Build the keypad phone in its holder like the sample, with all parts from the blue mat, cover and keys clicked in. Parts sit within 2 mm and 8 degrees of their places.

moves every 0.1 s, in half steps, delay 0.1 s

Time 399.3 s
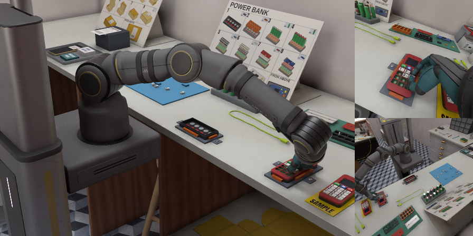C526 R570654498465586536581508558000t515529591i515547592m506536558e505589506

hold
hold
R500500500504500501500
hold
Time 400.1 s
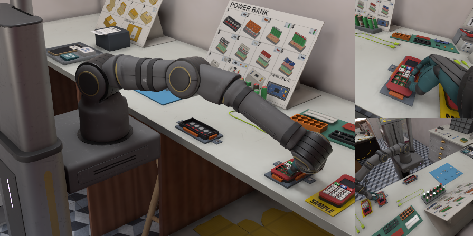C526 R569654498466582546581500559000t515529591i515547592m506536558e505595502

hold
hold
Rt500501499i500499499
Rt501500500i500499500
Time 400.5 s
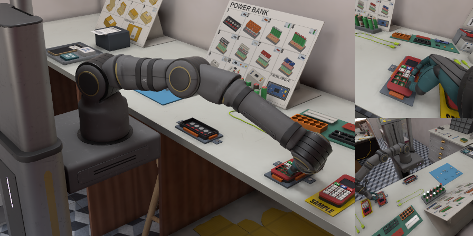C526 R569654498466582546581500559000t515529591i515547592m506536558e505595502

Rt500499500i500501500
Rt500498500i500502500
Rt500497500i500503500
Rt500499500i500504500m500500502
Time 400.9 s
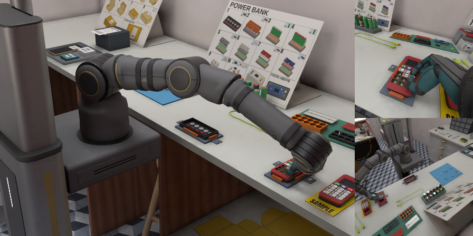C526 R569654498466582546581500559002t515527591i516548592m506536558e505595502

Rm500500503
Rt500501500m500500503
Rm500500502
R500498500m500500502
R500496502495500495500
R500494502484502489500
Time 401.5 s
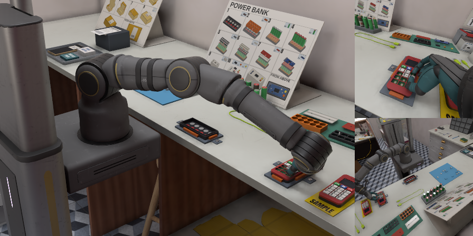C526 R569654498466582546581500559004t515527591i516551592m506536562e505595502

R499494504475502482500
R497494504469502479500
R497494504468502476500e487418542
R498494502468502476500
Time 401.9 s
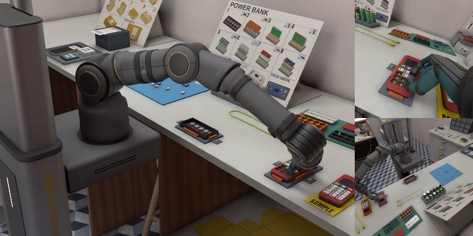C526 R570654498473589538581500558004t515527591i516551592m506536562e504586506

R498494502471502481500
hold
hold
hold
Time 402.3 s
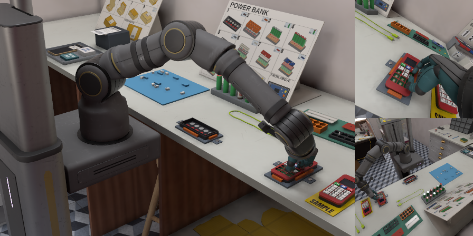C526 R570654498484596524582500557004t515527591i516551592m506536562e501575511

Rt500505500i500495500
R500500502
Ri500495500
Rt500503500i501495500
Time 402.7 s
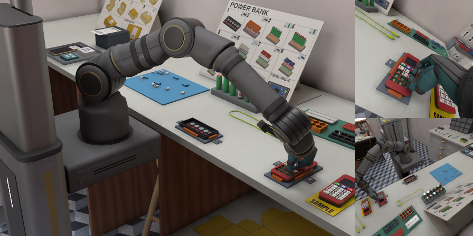C526 R570653497484596522582500557000t515531591i515548592m506536562e501575512

Rt500503500i501495500
Rt500503500
R500500500t500504499i500498499
R500502500t500502498i500497498m500500499
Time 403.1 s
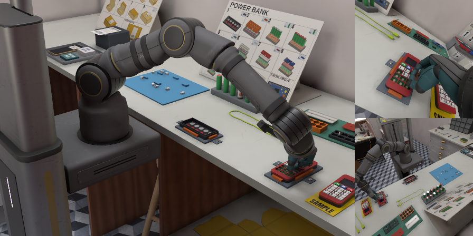C526 R569653498484596522582500557000t515533591i516543592m506536562e501575512

R500506500t500502498m500500498
R500510500m500500497
R500514502m500500497
R500514502
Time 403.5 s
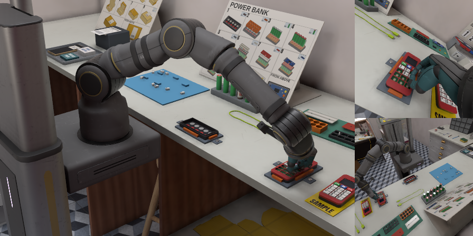C526 R569654497484596522582500557000t515534590i516543592m506536560e501575512

R500514502t501504499i501496498m500500498
R500514502500500500500t501506497i501494496m500500498
Rt501508497i502492496m500500497
hold
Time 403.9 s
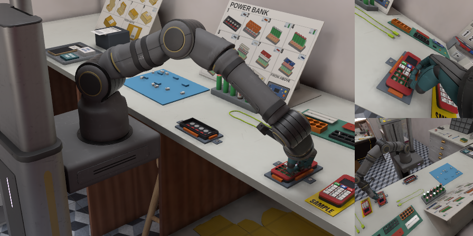C526 R570655497485596523582500557000t515534589i516543591m506536557e501575511

Rm500500497
hold
hold
R500510502m500501499
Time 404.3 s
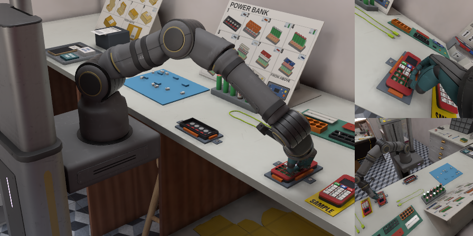C526 R569655498485596522582500557000t515534589i516542591m506536554e501575511

R500502502
R500494502m500501499
R500482502
R502468502
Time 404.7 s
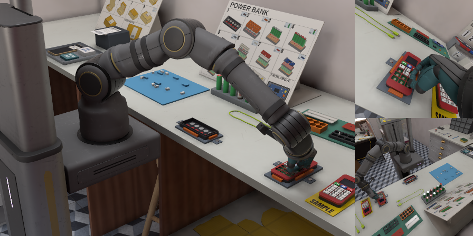C526 R569655498484596522582500557000t515534590i516542591m506538553e501575512

R502458500i502493495
R500456500
R500466500
hold
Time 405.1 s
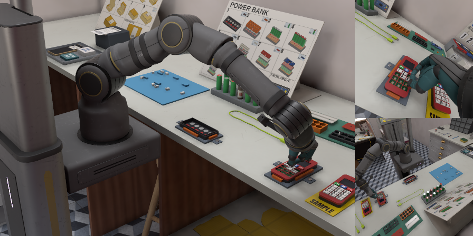C526 R569649498484596522582500557000t515535590i516542592m506538553e500573512

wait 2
Rt501503499i501497498m500501498
Rt500501499i500499498m499500500
Rm500499502
Rt500501499m500499504
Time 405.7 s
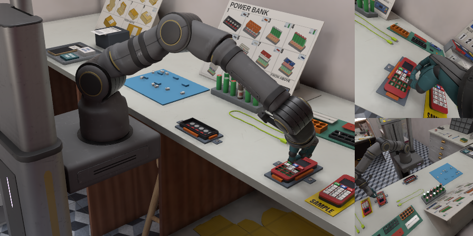C526 R569647497484596523582500557000t515534590i516543592m506538552e499572513

Ri501498499 B500501500
Rm500500502 B500509500
Rm500500502 B500525500
Rt500501500 B501541500
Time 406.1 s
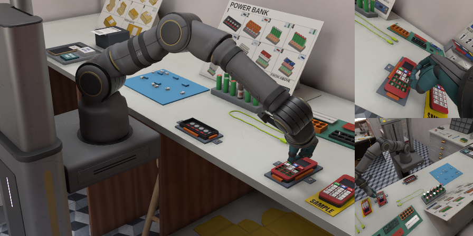C526 R569648498484596523582500557000t514534590i517543591m506537556e499572513

B501551500
B501554501
B501549501
B501536500
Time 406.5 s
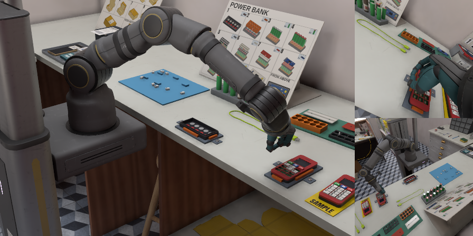C526 R557647513484596522582500557000t514534590i517543591m506537557e487572528

B500519500
hold
hold
hold
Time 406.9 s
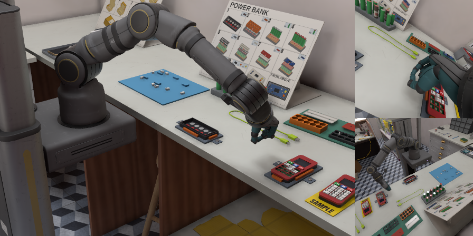C526 R551647521484596522582500557000t514534590i517543591m506537557e481572536

hold
R500494502
R500488502t501499499i500500499m500500501
R497478504500498500500t500495500i499506500m500500503
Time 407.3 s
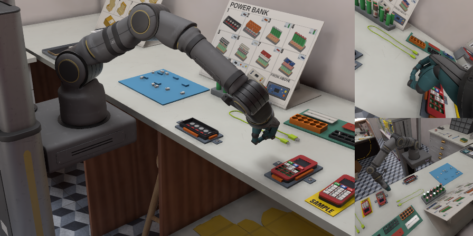C526 R551647521484596523582500557000t514534590i517543591m506537557e481572535

R494472511500496500500t500491501i499511500m500500504
R485470528500490500500t500492501i498511501m500500504
R474472548502482502500i499506500
R457480576504470503500i499502500
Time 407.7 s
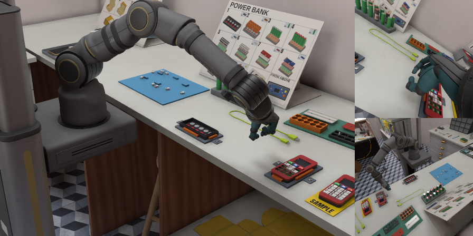C526 R550644522484596522581500559006t514526590i516552592m506537561e480570536

R445488600503460505500
R434494617503452505500t500501500
R428498628503448505500
R423498631503446505500
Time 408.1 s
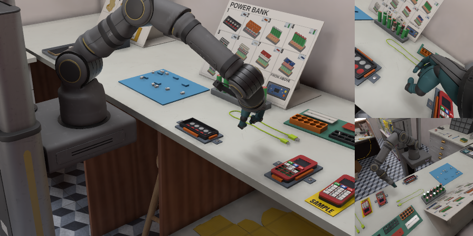C526 R543641535479596520569500572009t515525591i515554591m506537562e477564541

R423500633503446507500
R423500633503446507500
R422500635503446507500
R422500635503446507500
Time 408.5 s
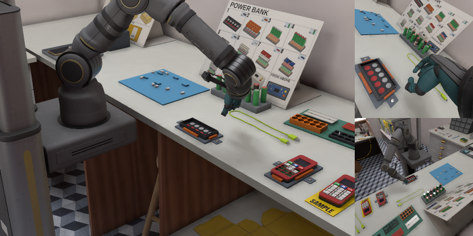C526 R531641555472595515546500589008t515525591i515554591m506537562e472558548

R422500635503446507500
R423500633503446507500
R421500631501446508500
R421498631501446508500
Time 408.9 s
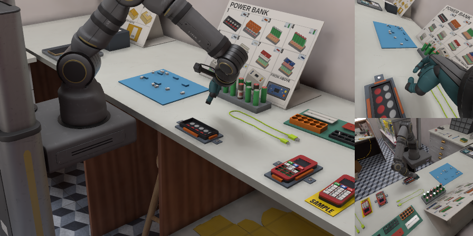C526 R518641575466594507519500598008t515525591i515554591m506537562e469554555

R421500633499446508500
R423500633501446506500
R423500633501446506500
R421500633499446506500
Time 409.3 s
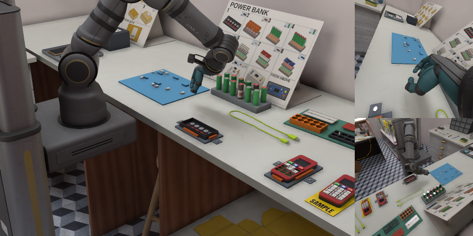C526 R506641595462592496490501600008t515525591i515554591m506537562e467553562

R421500633499446506500
R421500633499446506500
R421500631499448506500e506526572
R421500631497448506500
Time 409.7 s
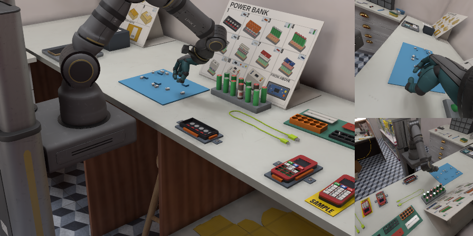C526 R494641616462591484462501592008t515525591i515554591m506537562e468555570

R421500631497448506500
R421500633497448506500
R419500630497448506500
R419506630497448504500
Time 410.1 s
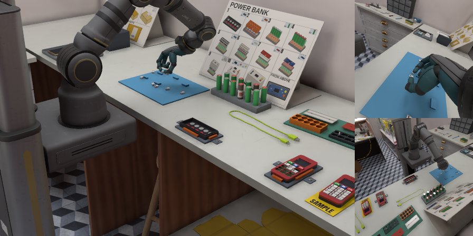C526 R482641636465589471437501578008t515525591i515554591m506537562e469561583

R422516627497448504500
R430530614497454504500
R441540596497462504500
R456548570498472502500
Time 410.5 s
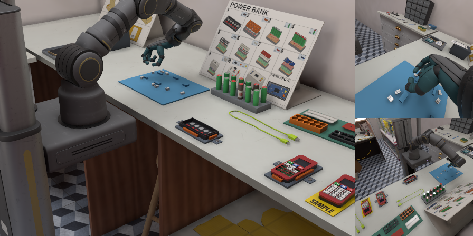C526 R470643655473588461418500557008t515526591i515554591m506537562e469574598

R472548544500482500500
R484542524
R494532511
R499520504502498500500
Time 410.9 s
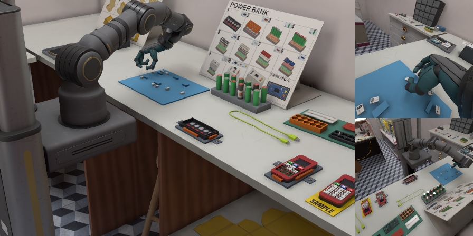C526 R465650664477587456411500546008t515526591i515554591m506537562e467588608

R500510500
hold
R500500498500500500500
hold
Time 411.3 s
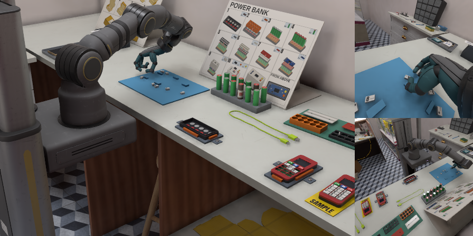C526 R464653665478587457411500546008t515526591i515554591m506537562e467590608

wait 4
R501498496
hold
hold
R502498498
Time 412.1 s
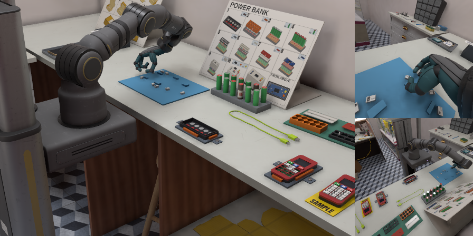C526 R464653664478587457411500546008t515526591i515554591m506537562e467589608

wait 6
R495502495500498500500
R489506492500496500500
R488512490
R490516490
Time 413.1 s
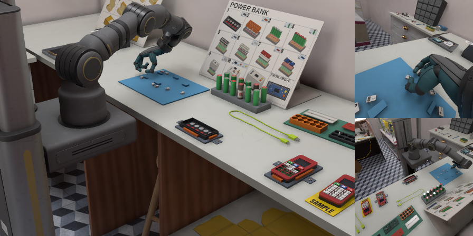C526 R464653664478587456411500545008t515526591i515554591m506537562e467589608

R493518493
R497516495
R498512498
hold
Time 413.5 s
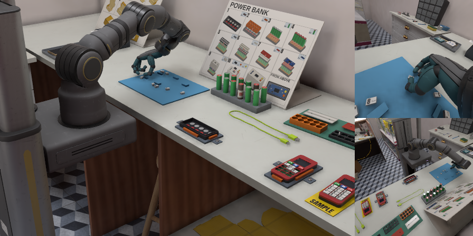C526 R463656663479587456410500544008t515526591i515554591m506537562e467588608

hold
hold
R500500498t500504500i501495500
hold
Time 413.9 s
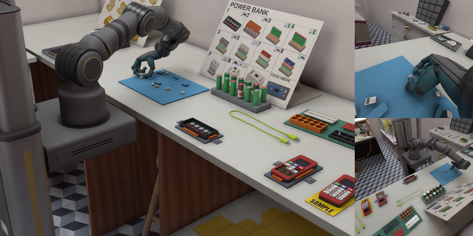C526 R462657663479587456410500544007t515526591i515554592m506537562e467589608

Ri500495500
Ri500495500
Rt500502500i500495500
Rt500502500i501495500
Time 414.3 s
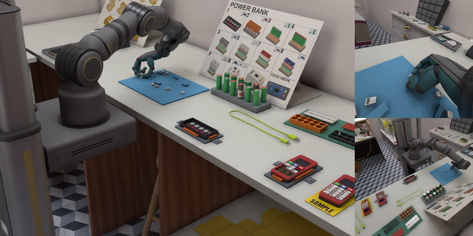C526 R462657663479587456410500544000t515529591i515548592m506537562e467589608

Rt500500499i500499499
Rt500501498i500498498m500500498
Rt500503498i500497498m500500497
hold
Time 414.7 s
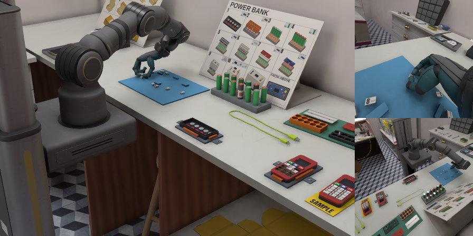C526 R462657663479587456410500544001t515529590i515547592m506537561e467589608

Rm500500497
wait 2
R500496500
R500490500
R500476498
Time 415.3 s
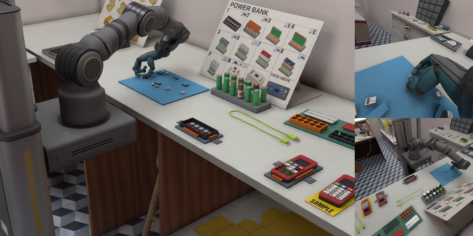C526 R462657663479587456410500544000t515529590i515547592m506537558e467589608

R502460498
R502450498
R500446498
R500460498
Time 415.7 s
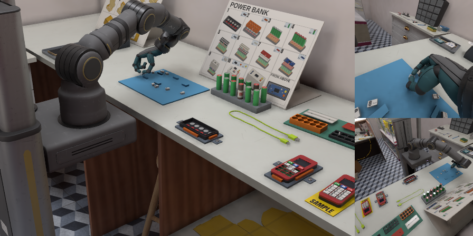C526 R462652663479587456410500544000t515529590i515547592m506537558e467586607

R500476498
hold
hold
hold
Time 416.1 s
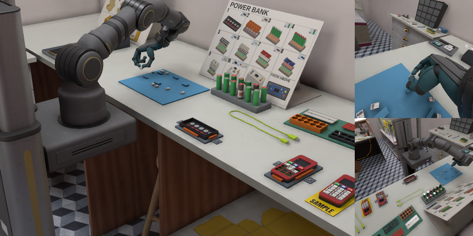C526 R462648663479587456410500544000t515529590i515547592m506537558e466584607

hold
B500496500
B499487499
B498477497
B498477497
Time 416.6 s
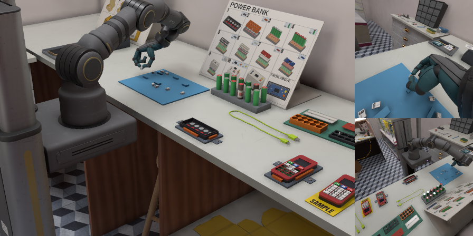C526 R463648662479587456410500544000t515529590i515547592m506537558e467584605

B499486498
hold
hold
hold
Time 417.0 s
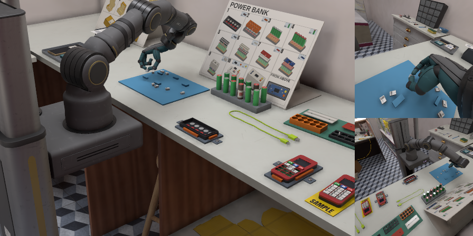C526 R468647656478587457411500545000t515529590i515547592m506537558e471584600

hold
R505498493500506500500
R511498486500512500500
R521498473500524500500
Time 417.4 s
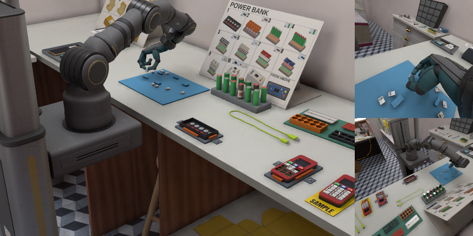C526 R468648656478587456411500545000t515529590i515547592m506537558e471584600

R531498459500538498500
R542500444498552498500
R550498431499564496500
R558498423497570495500
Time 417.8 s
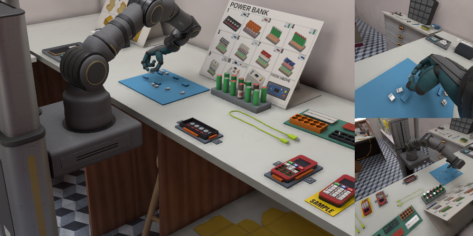C526 R471648651472587461420501560000t515529590i515547592m506537558e474576593

R560498419495574495500
R561500417493576495500
R561500417493576495500
R561500417491576494500
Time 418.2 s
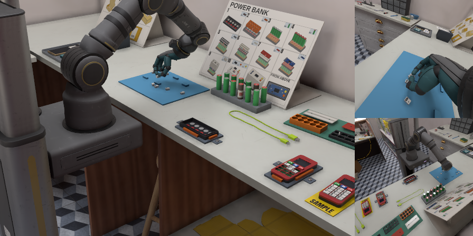C526 R480648640461588472448504585000t515529590i515547592m506537558e474564580

R561500417490574496500
R559500417489574496500
R559500417488574498500
R557498416488574500500
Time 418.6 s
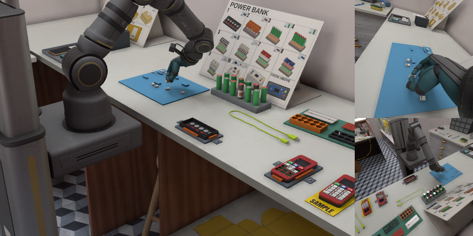C526 R489648627454588485486509599000t515529590i515547592m506537558e471556570

R559500417488574500500
R556500418488574502500
R556500418488574502500
R557500416487576504500
